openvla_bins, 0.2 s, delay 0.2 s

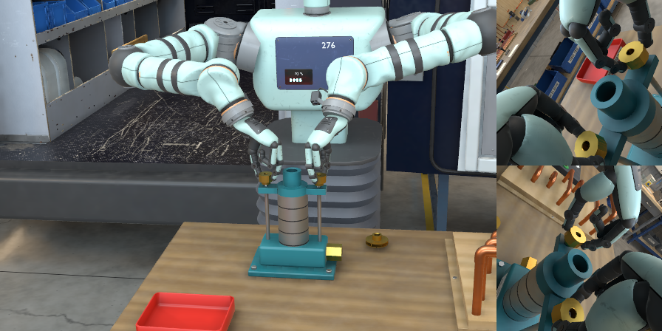R 34 16 1431, 3 94 33, 81 17 -56, 12, tips 15 22 104, 13 57 105, 6 37 54. L 138 18 1411, 5 94 33, 59 -30 76, 12, tips 14 -23 104, 12 -57 105, 6 -37 54. Base. Camera 673, -4 -95 -32

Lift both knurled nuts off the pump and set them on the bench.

128 127 127 125 59 103 0 128 128 128 128 128 128 128 128 128 128 127 128 124 60 105 0 128 128 128 128 128 128 128 128 128 128 128 128
